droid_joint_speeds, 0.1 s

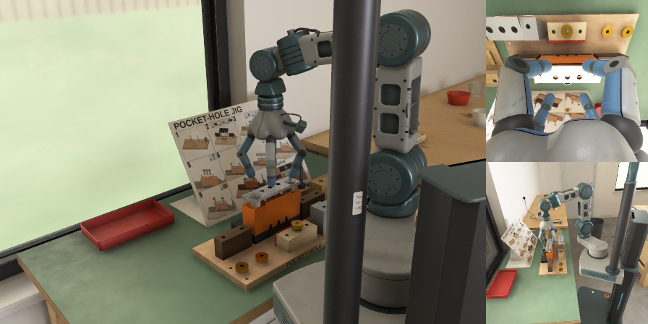R joints 35 -72 -5 116 0 70 -29, 426 83 163, -1 0 -100, 39 92 -1, 80, tips 0 -50 158, 50 0 157, 0 50 157, -50 0 158. Torso joints 583. Base. Camera -545 454 609, 89 -27 -37, -31 -95 -4

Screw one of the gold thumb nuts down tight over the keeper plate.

[-0.07, -0.15, -0.14, 0.12, 0.00, 0.02, 0.22, 0.53, 0.000, 0.059, 0.000, -0.064, 0.000, 0.001, 0.000, -0.059, 0.000, 0.059, 0.000, 0.000, 0.000, 0.000, 0.000, 0.00]
